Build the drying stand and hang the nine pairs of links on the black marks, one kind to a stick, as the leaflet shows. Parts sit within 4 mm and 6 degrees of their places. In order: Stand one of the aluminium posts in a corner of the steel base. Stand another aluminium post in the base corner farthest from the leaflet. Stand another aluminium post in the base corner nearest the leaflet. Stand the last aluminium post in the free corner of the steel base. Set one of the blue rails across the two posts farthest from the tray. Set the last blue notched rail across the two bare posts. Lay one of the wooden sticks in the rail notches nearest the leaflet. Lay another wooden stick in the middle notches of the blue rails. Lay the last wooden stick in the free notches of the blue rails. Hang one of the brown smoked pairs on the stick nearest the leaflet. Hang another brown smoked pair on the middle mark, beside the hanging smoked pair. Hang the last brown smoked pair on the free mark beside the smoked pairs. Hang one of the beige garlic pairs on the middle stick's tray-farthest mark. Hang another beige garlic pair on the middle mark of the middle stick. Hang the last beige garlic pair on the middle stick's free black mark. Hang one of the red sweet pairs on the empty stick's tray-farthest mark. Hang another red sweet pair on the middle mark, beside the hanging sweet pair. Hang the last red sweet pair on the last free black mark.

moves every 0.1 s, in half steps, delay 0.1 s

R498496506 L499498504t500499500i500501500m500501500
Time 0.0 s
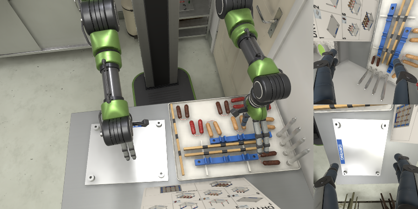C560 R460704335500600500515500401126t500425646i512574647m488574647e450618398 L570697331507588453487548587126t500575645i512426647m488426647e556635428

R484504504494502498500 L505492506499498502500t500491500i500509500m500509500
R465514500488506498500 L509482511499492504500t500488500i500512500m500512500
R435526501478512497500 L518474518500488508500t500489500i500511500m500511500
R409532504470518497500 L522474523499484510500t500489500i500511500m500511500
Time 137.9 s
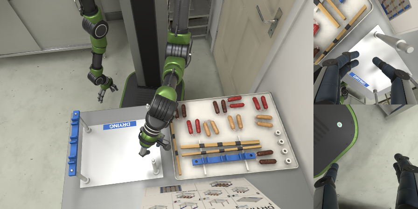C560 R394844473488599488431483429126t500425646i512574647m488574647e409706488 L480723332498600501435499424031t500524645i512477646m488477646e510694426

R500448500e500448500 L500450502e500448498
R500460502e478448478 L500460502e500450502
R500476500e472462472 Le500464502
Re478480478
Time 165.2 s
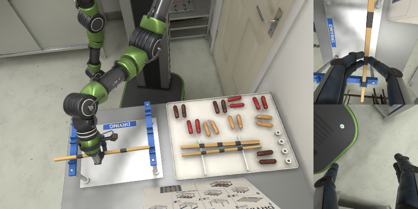C560 R394835474488599488431483429126t500425646i512574647m488574647e408695486 L436703321501600502509502400006t500512645i512489647m488490647e480660409

L488502502
L488502500
L488502500
L488500500500500500500
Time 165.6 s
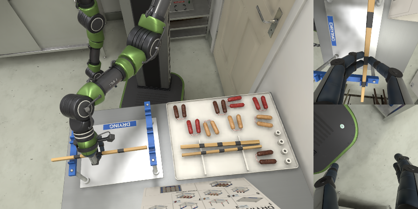C560 R394835474488599488431483429126t500425646i512574647m488574647e408695486 L434703321501600503509503400006t500512645i512489647m488490647e478659408

L488500500
L488500500502500500500
L488502500
L488502500502502500500
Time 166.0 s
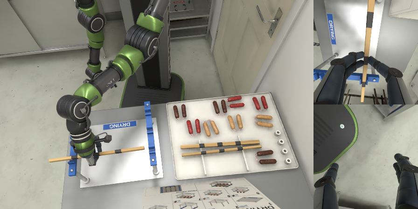C560 R394835474488599488431483429126t500425646i512574647m488574647e408695486 L431704320501600504509504400006t500512645i512489647m488490647e477656407

L488502500
L490500502
L488500502
L488500500500500500500
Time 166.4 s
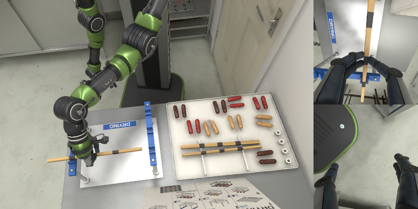C560 R394835474488599488431483429126t500425646i512574647m488574647e408695486 L429705320501600505508505400006t500512645i512489647m488490647e475654406

L488500500502500500500
L490502500
L490502500
L488500500
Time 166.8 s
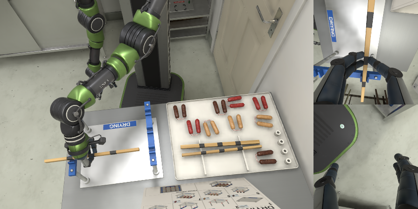C560 R394835474488599488431483429126t500425646i512574647m488574647e408695486 L426705320501600506508506400006t500512645i512489647m488490647e474651405

L488500500
L488502502502500500500
L492504502
L496508502
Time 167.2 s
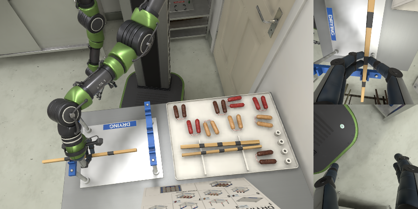C560 R394835474488599488431483429126t500425646i512574647m488574647e408695486 L424706319501600506508506401006t500512645i512489647m488490647e472648404

L502512504
L504512504
L504512504
L502512502
